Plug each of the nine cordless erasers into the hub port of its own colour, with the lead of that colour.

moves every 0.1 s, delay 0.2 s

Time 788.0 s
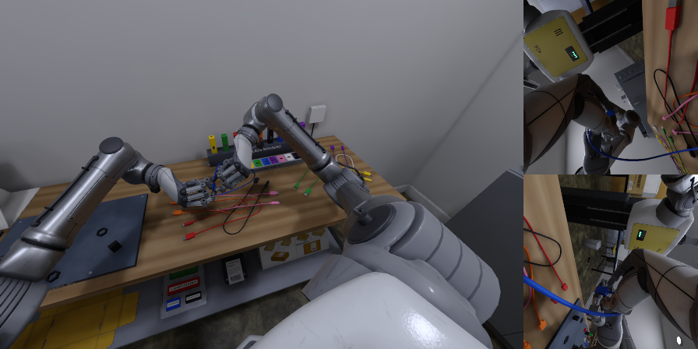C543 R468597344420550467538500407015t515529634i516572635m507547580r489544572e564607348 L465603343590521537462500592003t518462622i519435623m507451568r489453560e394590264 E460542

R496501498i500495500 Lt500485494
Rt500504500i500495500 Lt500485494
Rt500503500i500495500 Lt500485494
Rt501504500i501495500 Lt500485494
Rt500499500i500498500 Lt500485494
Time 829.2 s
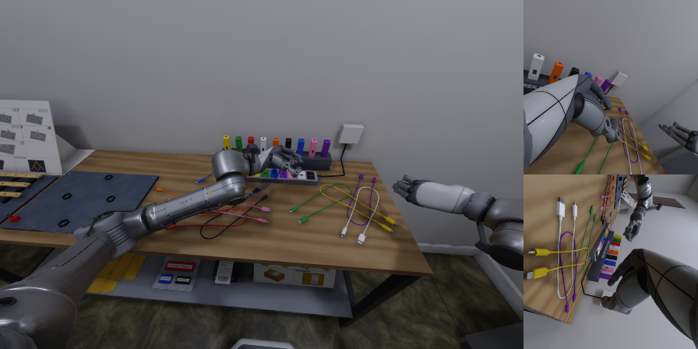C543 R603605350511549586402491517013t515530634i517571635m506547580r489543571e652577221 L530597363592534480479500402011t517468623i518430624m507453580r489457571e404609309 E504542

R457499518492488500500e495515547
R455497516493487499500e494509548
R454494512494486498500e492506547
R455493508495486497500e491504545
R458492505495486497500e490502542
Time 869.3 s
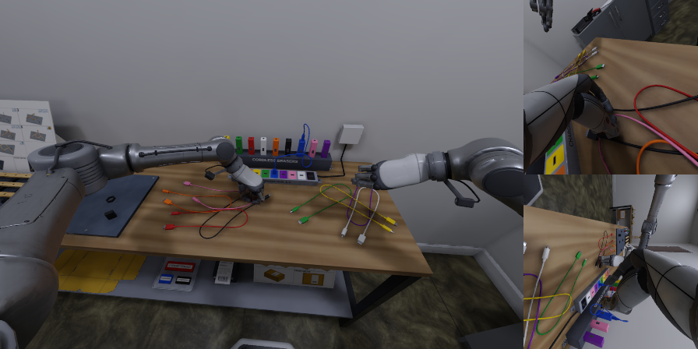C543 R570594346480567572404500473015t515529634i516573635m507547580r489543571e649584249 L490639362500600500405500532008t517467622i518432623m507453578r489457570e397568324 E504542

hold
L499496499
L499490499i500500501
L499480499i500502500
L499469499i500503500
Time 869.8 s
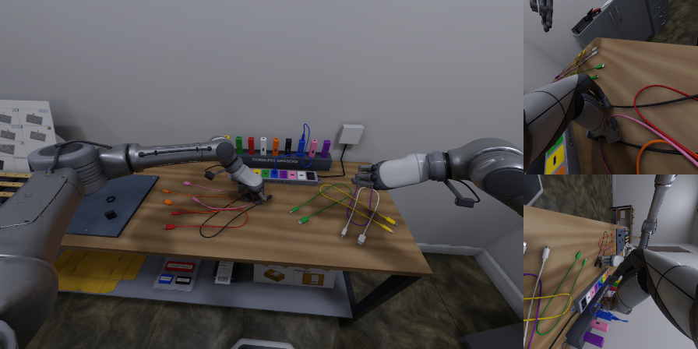C543 R570594346480567572404500473015t515529634i516573635m507547580r489543571e649584249 L490638362500600500405500532011t517468622i518427623m507453580r489457571e397567324 E504542

L499464499
L499465499
L500474499i500501500
L499487499
hold
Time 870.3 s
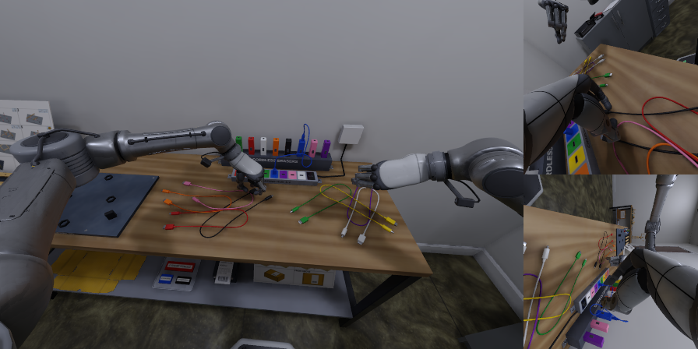C543 R570594346480567572404500473015t515529634i516573635m507547580r489543571e649584249 L490623362500600500405500532010t517468622i518430624m507453580r489457571e395560324 E504542

hold
hold
R487499500 L487497504500497500500t500503500i500498500e494495497
R473499501 L474494509500494500500
R459498502 L460491514501489500500
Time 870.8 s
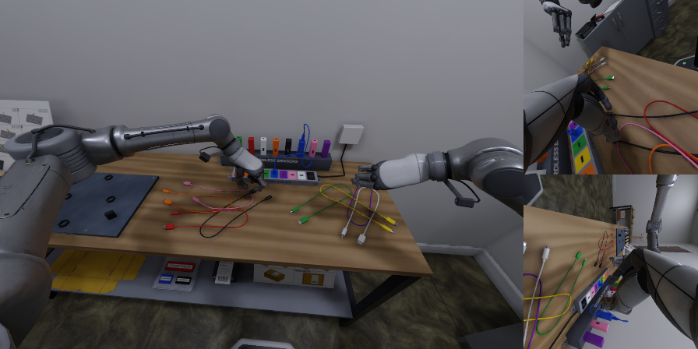C543 R570594346480567572404500473015t515528634i516573635m507547580r489543571e648584250 L490621362500600500405500532010t517468622i518430624m507453580r489457571e394558324 E504542

R450498502 L452491516500486500500
R447498503 L448491517500483500500
R447498503 L450492517500482500500e471489478
R448498503 L454493515500481500500e475487480
R448498502 L457493515500481500500
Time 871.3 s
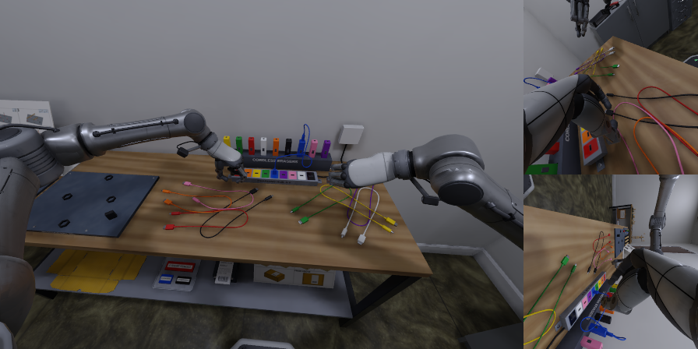C543 R548594348480567571404500473015t515528634i516573635m507547580r489543571e640591268 L468618370500600500400500510014t516470622i518428624m507453580r489457571e380554314 E504542

R448498502e461522542 L461495513500481500500
R447498503 L464496512500481500500
R447499503500500501500 L466497511500481501500
R448499503 L468498511501481501500
R449499503 L472499510501481500500
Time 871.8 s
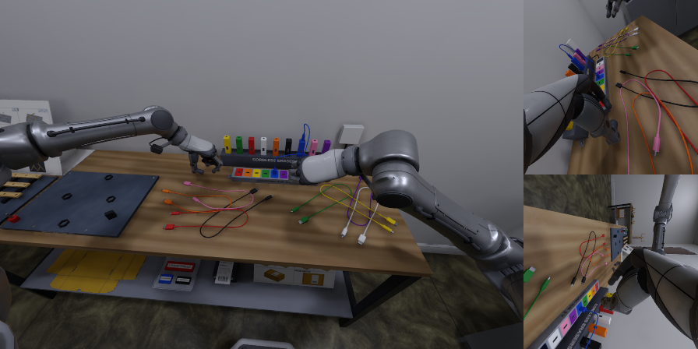C543 R521593350480567571404500473015t515528634i516573635m507547580r489543571e620600289 L447615377501600500403500476014t516470622i518428624m507453580r489457571e370549304 E504542

R450498502e454510528 L474499508501481500500
R457498502e459508522 L476500507500481500500
R466498501e467505516 L477501507500481500500
R477499501 L479502507500481500500
R484499500 L481503506501481501500
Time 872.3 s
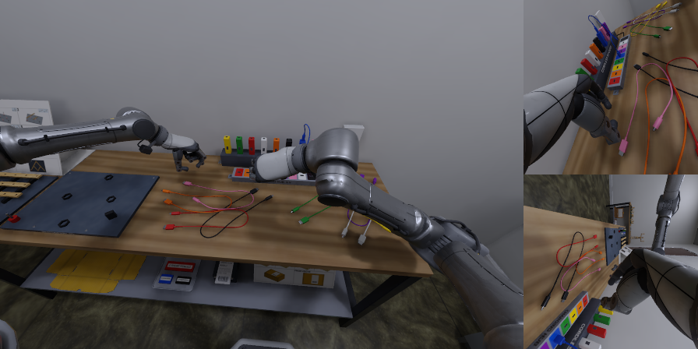C543 R495593352480567571404500473015t515529634i516573635m507547580r489543571e599604303 L432616383501600500418500442014t516470622i518428624m507453580r489457571e365547297 E504542

R492499499 L483504506501481501500
L484506505501481500500
R501500499 L486507505500481500500
L487508504500481500500
L489510503500481500500
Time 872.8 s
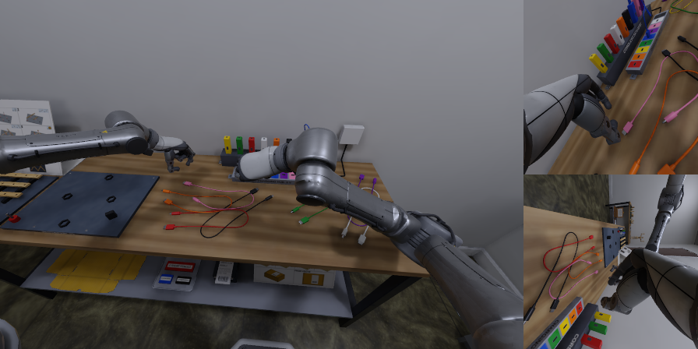C543 R491593352480567571404500473015t515529634i516573635m507547580r489543571e594604305 L424618386500600500440500420014t516470622i518428624m507453580r489457571e362547293 E504542

L491512502501481500500e499510499
L494514501501485501500
L496514501500490501500
L499509500500495500500
R501499499
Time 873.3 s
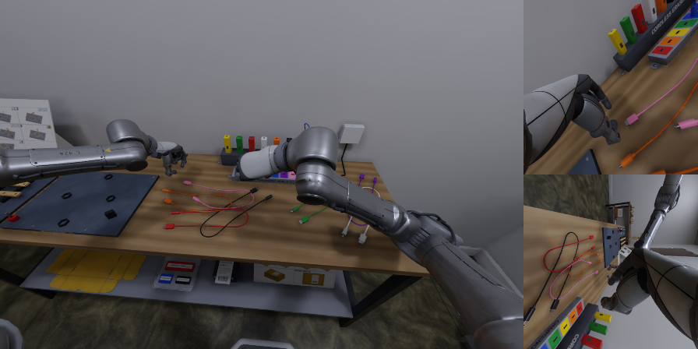C543 R491592352480567571404500473015t515529634i516573635m507547580r489543571e594604305 L418623388500600500466500406014t516470622i518428624m507453580r489457571e361551292 E504542

hold
hold
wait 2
L502498500
R501499499
hold
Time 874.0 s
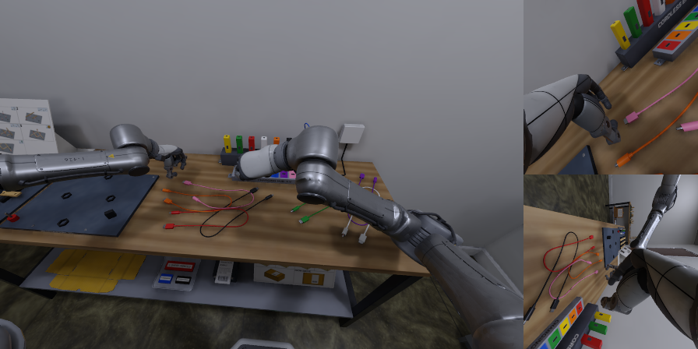C543 R491592352480567571404500473015t515529634i516573635m507547580r489543571e594604305 L418625388500600500469500405014t516470622i518428624m507453580r489457571e361552292 E504542

hold
L507511495500498500500
L512524492500497500500
L510529492
L505524496500499501500
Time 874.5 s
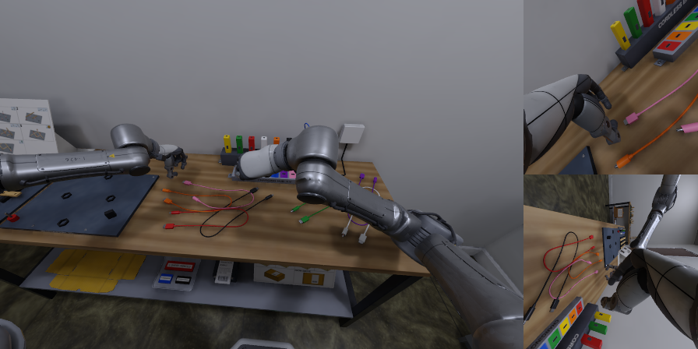C543 R491592352480567571404500473015t515529634i516573635m507547580r489543571e594604305 L421630387500600500471500404014t516470622i518428624m507453580r489457571e362555293 E504542

L501516499
L501511499
L501505499
L501502499
hold
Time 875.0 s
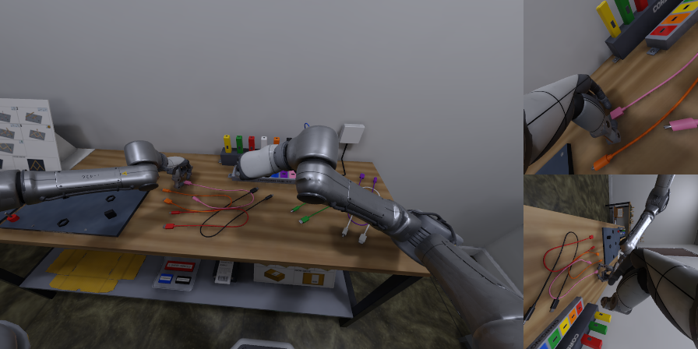C543 R491592352480567571404500473015t515529634i516573635m507547580r489543571e594604305 L422638386500600500472500404013t516470622i518428624m507453580r489457571e363561294 E504542

hold
Lt500497500i500503500
Lt501495500i501505500
hold
R501499499 Lt501495500i500505500
Lt501496500i500504500
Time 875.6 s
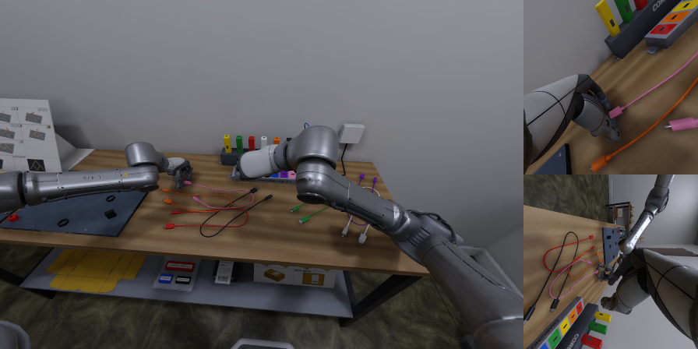C543 R491592352480567571404500473015t515529634i516573635m507547580r489543571e594604305 L422639386500600500472500404007t517466622i519432623m507453580r489457571e363561294 E504542

Lt500499500i500504500
Lt500496498i501504498m500500499
Lt501490496i502510495m500500497r500500497
Lt501484494i502514493m500500496
Lt501485495i502513494r500500497
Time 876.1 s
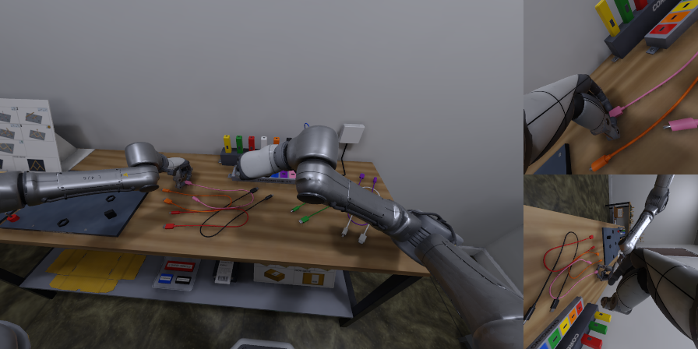C543 R491592352480567571404500473015t515529634i516573635m507547580r489543571e594604305 L422639386500600500472500404003t517464622i519435623m507453579r489457570e363561294 E504542

L501496498t501486495m500500497r500500497
L501490498t501486495m500500497r500500497
L502481498t501486495m500500497r500499497
L504471497t501486495m500500497r500499497
L505467495499502496500t501486495m500500497r500499497
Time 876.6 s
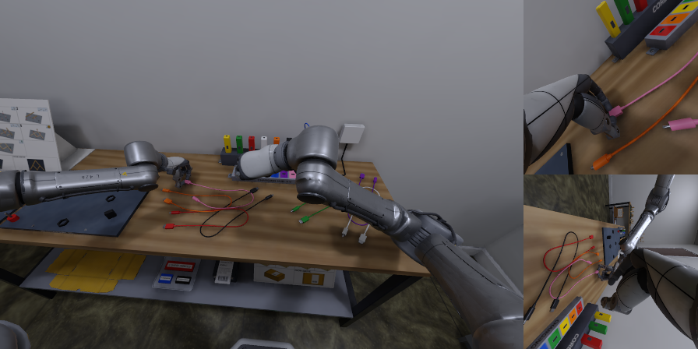C543 R491592352480567571404500473015t515529634i516573635m507547580r489543571e595604305 L422634386500600500472500404002t518463621i519436623m507453573r489456564e362559293 E504542

L506467493496505489500t501486495m500500497r500499497
R497499496501498501500 L507470493494508484500t501486495m500500497
R490499492503496502500 L508473492493508483500t501486495m500499498r500499498e498476496
R483499488505494503500 L509477491493508483500t501486495m500499498r500498499
R479500487507493504500 L510479491492508483500t501486495m500499499
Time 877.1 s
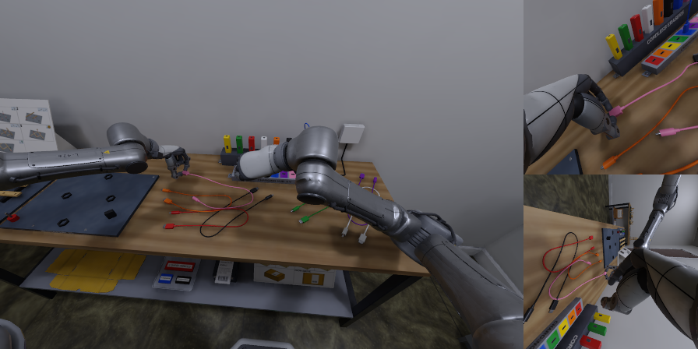C543 R489592351477565572404499470015t515529634i516573635m507547580r489543571e594605305 L425621383518598492463500407003t518463621i519436623m507453569r489455561e360549290 E504542

R478500488508492505500 L512482490492509482500t501486495m500499499
R480501491509491505500 L514483489491509482500t501486495
R482501494509490505500 L515485488490509483500t501486495
R484502496509490506500 L517486487490509484500t501486495
R486502497508490506500 L518487486490509484500t501486495
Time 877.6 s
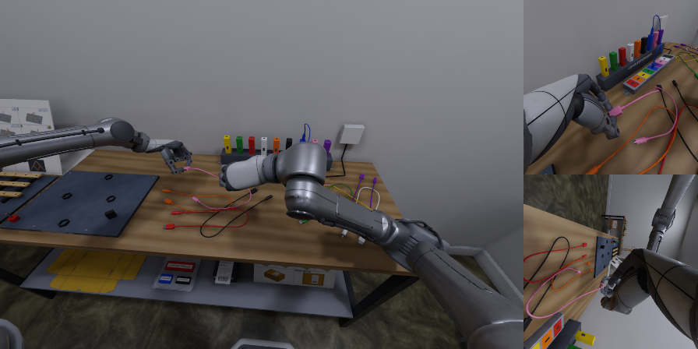C543 R478593346462553576410497457015t515529634i516573635m507547580r489543571e590610303 L432612377543587475450500414003t518463621i519436623m507451568r489453560e361548291 E504542

R487502499508491505500 L519487485489509484500t501486495
R487502501509491505500 L521489483488509484500t501486495
R487503503509490505500 L524490481487509485500t501486495
R488503504509490505500 L525492480488508487500t501486495
R488503506508490505500 L524493481490507489500t501486495
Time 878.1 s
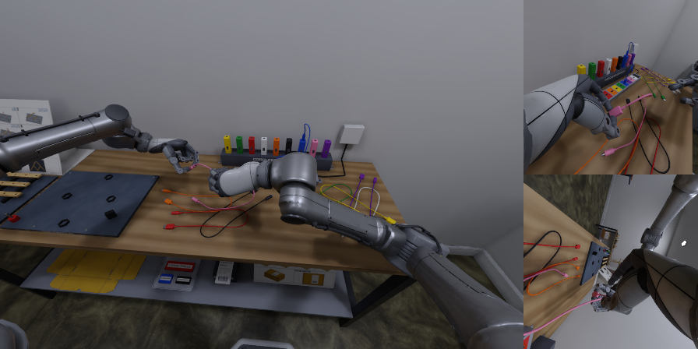C543 R469594347445538575419497442015t515529634i516573635m507547580r489543571e591611301 L443605368559566452437500422003t518463621i519436623m507451568r489453560e363556295 E504542

R487504508508490506500 L519494484493505491500t500486495
R486504510508490506500e502484510 L516496487494504494500t500486495e505516504
R485504512507493504500e497483512 L511498490496502496500t500486495
R485504513504496502500e492485513 Lt500486495
R486503512 Lt500486495
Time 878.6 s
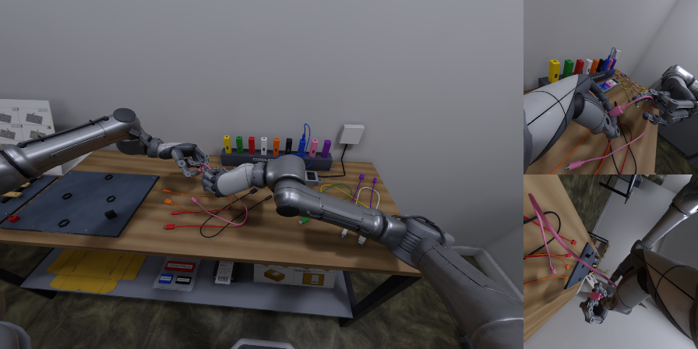C543 R461596352431522569429499429015t515529634i516573635m507547580r489543571e592606305 L452603361562551440431500428003t518463621i519436623m507451568r489453560e365563296 E504542

R489502509 Lt500486495
R492501507 L501498499t500486495
R494501505 Lt500486495
R496500503 Lt500486495
Lt500486495
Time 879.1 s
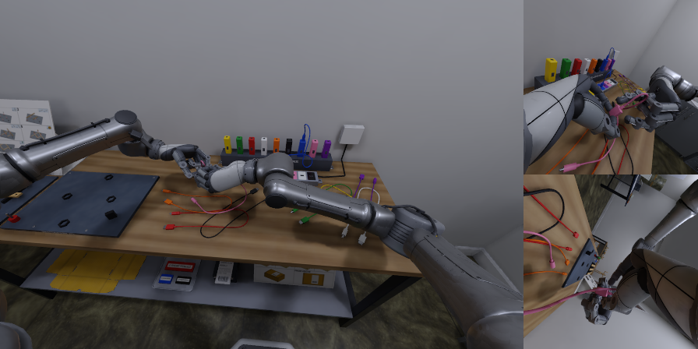C543 R456598357430521568430500428015t515529634i516573635m507547580r489543571e587602309 L452603360562550440431500428003t518463621i519436623m507451568r489453560e365564296 E504542

R500499499 Lt500486495
Lt500486495
Lt500486495
Rr500500501 Lt500486495
R500498499499500499500 Lt500486495
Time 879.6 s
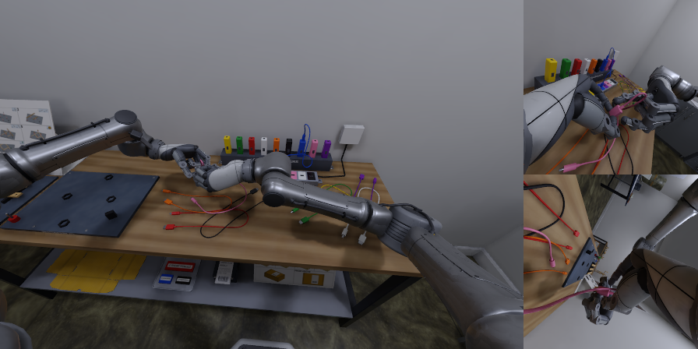C543 R455598357430521568430500428015t515529634i516573635m507547580r489543571e586602309 L452603360562550440431500428003t518463621i519436623m507451568r489453560e365563296 E504542

R500497501498500495500 Lt500486495
R499496502496501492500r500501500 Lt500486495
R498496502495501491500 Lt500486495
R498497501496501493500 Lt500486495
Lt500486495
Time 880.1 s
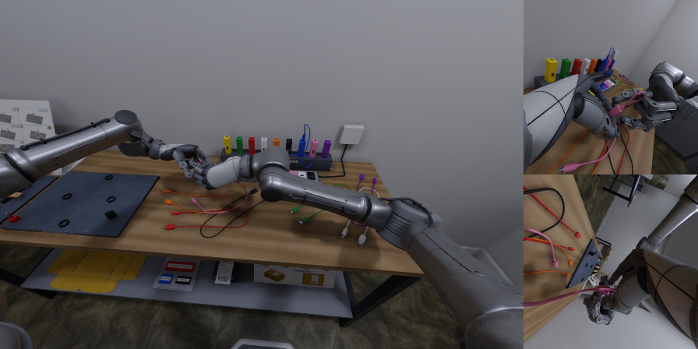C543 R454597358433532567430503429015t515528634i516573635m507547580r489544571e585598313 L452603360562550440431500428003t518463621i519436623m507451568r489453560e365564296 E504542

R501499499 Lt500486495
Lt500486495
Rr500499500 Lt500486495
Rt501504500i500498500 Lt500486495
Rt501505500i500496500 Lt500486495
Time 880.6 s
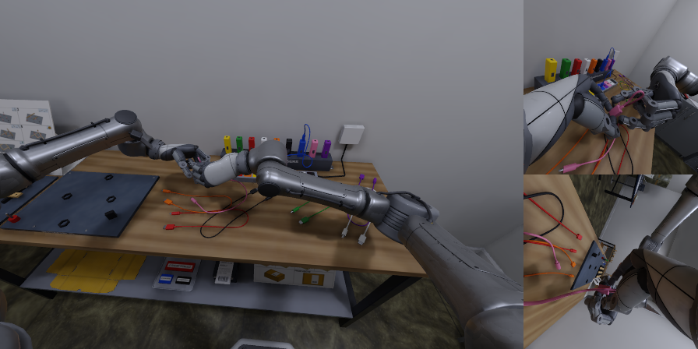C543 R454597359434533567430504429015t515528634i516573635m507547580r489544571e584596314 L452603360562550440431500428003t518463621i519436623m507451568r489453560e365563296 E504542

Rt501505500 Lt500486495
Rt501504500i500496500 Lt500486495
Rt501504500i500496500 Lt500486495
Rt500504500i500496500 Lt500486495
Rt500499500i500496500 Lt500486495
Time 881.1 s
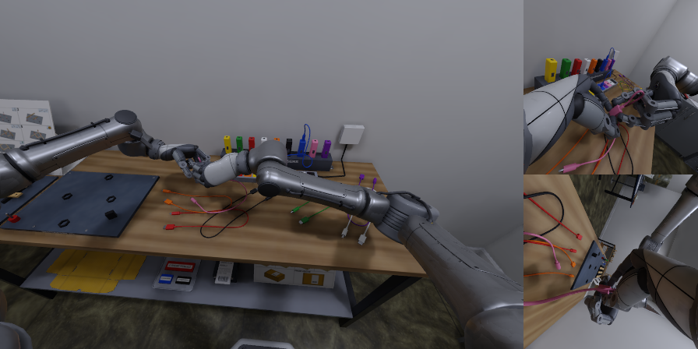C543 R454597359434533567430504429006t516535634i516568635m507547580r489543571e584596314 L452603360562550440431500428003t518463621i519436623m507451568r489453560e365563296 E504542

Rt500501500i500500501 Lt500486495
Rt501515496i502487496m500500498r500500499 Lt500486495
Rt503529489i505474489m500500496r500500497 Lt500486495
Rt505537482i507465482r500500497 Lt500486495
Rt504536483m500500497r500500497 Lt500486495
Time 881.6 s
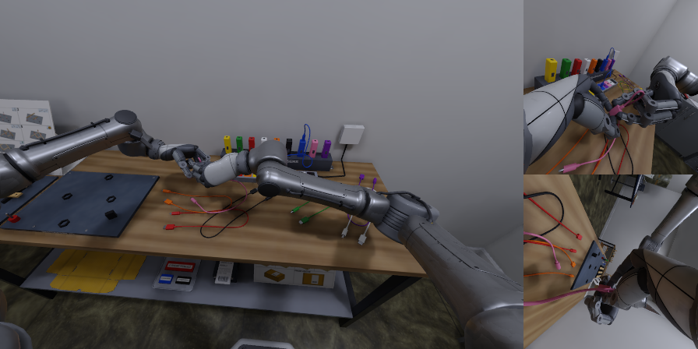C543 R454597359434533567430504429002t516538634i517565635m507547578r489543570e584596314 L452603360562550440431500428003t518463621i519436623m507451568r489453560e365564296 E504542

Rt504535483m500500497r500500497 Lt500486495
Rt504536483m500500497r500500497 Lt500486495
Rt504536483m500500497r500500497 Lt500486495
Rt505536483m500500497r500501497 Lt500486495
Rt505536483m500500497r500501497 Lt500486495
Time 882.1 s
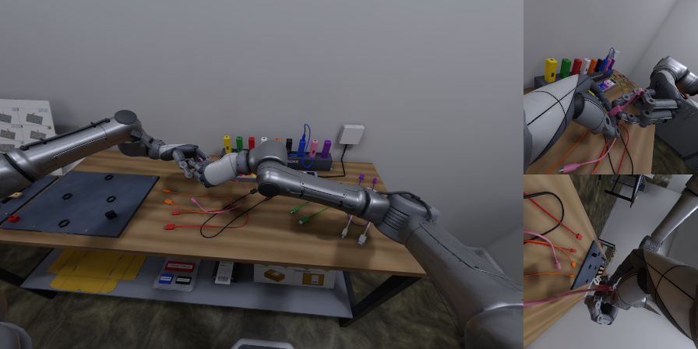C543 R454597359434533567430504429001t517538634i517565635m507547573r489543564e584596314 L452603360562550440431500428003t518463621i519436623m507451568r489453560e365564296 E504542

Rt505536483m500500497 Lt500486495
Rt505536483m500500497r500501498 Lt500486495
Rt505536483m500501498 Lt500486495
Rt505536483m500501498r500502499 Lt500486495
Rt505536483 Lt500486495
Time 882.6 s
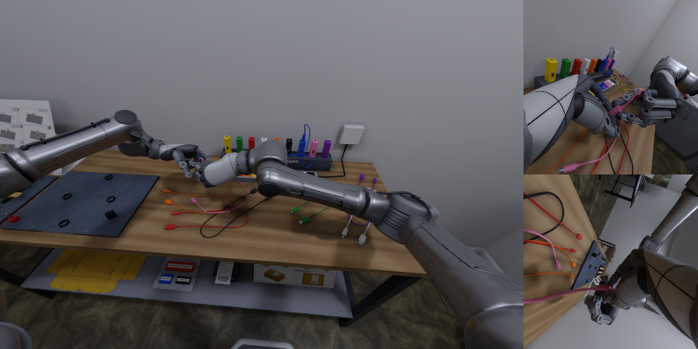C543 R454597359434533567430504429002t517538634i517565635m507548568r489545561e584596314 L452603360562550440431500428003t518463621i519436623m507451568r489453560e365564296 E504542

Rt505536483 Lt499486495
Rt505536483 Lt499486495
Rt505536483 Lt500491497i502509496
Rt505536483 Lt500498499i500502499
Rt505536483 Lt500501500i500499500
Rt505536483
Rt505536483 Li500499500
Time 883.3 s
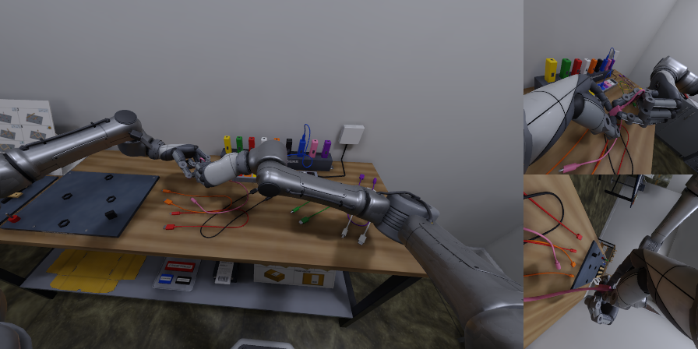C543 R454597359434533567430504429002t517538634i517565635m507549568r489546560e584596314 L452603360562550440431500428005t517464622i519435623m507451568r489453560e365563296 E504542

Rt505536483 Lt500501500
Rt505536483 Lt499503500i499497500
Rt505536483 Lt499506500i499495500m500501505r500502504
Rt505536483 Lm500502508r500503507
Rt505536483 Lm500502508r500503507
